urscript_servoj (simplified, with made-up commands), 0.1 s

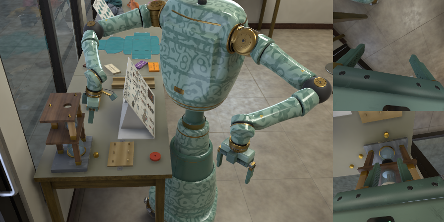R joints 80 36 -99 93 94 -92 129, 493 -208 235, 15 -13 -98, 64 77 0, 41. L joints 27 79 -47 113 98 -89 59, 330 421 225, 0 0 -100, 0 100 0, 110. Torso joints 500. Base. Camera 1099 753 1051, -62 -53 -58, -67 74 3
right: servoj([1.3882, 0.6291, -1.7267, 1.6151, 1.6481, -1.6011, 2.2456])
right: rq_move(160)
left: servoj([0.4641, 1.3808, -0.8144, 1.9788, 1.7127, -1.5565, 1.0218])
left: rq_move(0)
set_torso([0.500])
set_base([0.000, 0.000, 0.0000])

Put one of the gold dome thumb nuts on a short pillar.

right: servoj([1.2844, 0.5926, -1.7335, 1.5267, 1.5297, -1.4985, 2.1943])
left: servoj([0.4637, 1.3815, -0.8143, 1.9789, 1.7130, -1.5555, 1.0210])
set_base([0.000, 0.000, -0.0001])
